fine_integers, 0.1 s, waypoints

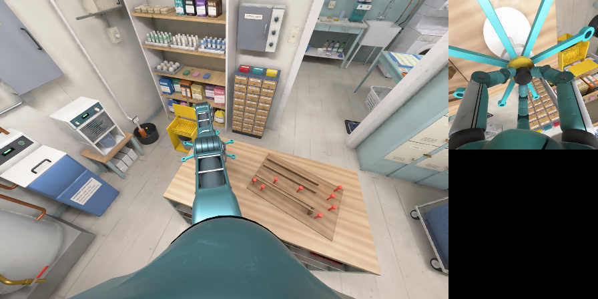R 644 127 1058, 26 10 -96, 89 37 28, 30, tips 0 -23 152, 20 12 152, -20 11 152. Base. Head 3 52. Camera 105 4 1713, 62 4 -79, 6 -100 0
64414,12695,105793,16478,24577,3431,2976,0,-2331,15216,2047,1182,15157,-1957,1130,15198,0,0,0,591,9049

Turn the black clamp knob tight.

64566,12817,105783,23131,17580,2508,1617,0,-170,14144,-399,-287,13612,538,-367,13613,6,0,3,440,9036
